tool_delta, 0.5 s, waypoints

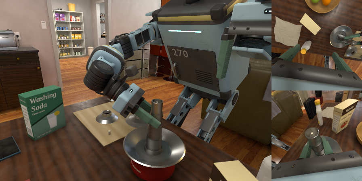R 67 241 406, 82 52 -26, -30 0 -95, 35. L 212 79 273, 0 100 0, -61 0 79, 110. Camera 407, 1 36 93, 100 -3 0

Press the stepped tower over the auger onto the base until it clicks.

R498500499500498500535 L500499501
